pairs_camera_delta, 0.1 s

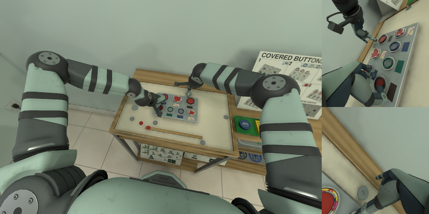R 168 -104 746, 0 54 84, 27 -81 52, 59, tips 13 -10 103, 13 86 105, 5 36 62, -8 34 56. L -3 0 699, 2 55 84, -59 68 -44, 16, tips 14 -19 91, 14 -57 92, 5 -37 56, -8 -35 50. Base. Head 10 57. Camera 623, 0 -54 -84

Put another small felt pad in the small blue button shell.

R: position x=+0 y=+0 z=+0 thumb thumb_x=+0 thumb_y=+0 thumb_z=+0 index index_x=+0 index_y=+3 index_z=-1 middle middle_x=+0 middle_y=+0 middle_z=-1 ring ring_x=+0 ring_y=+0 ring_z=-1 | L: position x=+0 y=-3 z=-7 rotation rx=+0.0 ry=+0.0 rz=+0.0 grip=+5 thumb thumb_x=-1 thumb_y=+3 thumb_z=+0 index index_x=-1 index_y=-4 index_z=+0 middle middle_x=+0 middle_y=+0 middle_z=+5 ring ring_x=+0 ring_y=+1 ring_z=+3 | base forward=+0 left=+0 turn_left=+0.0
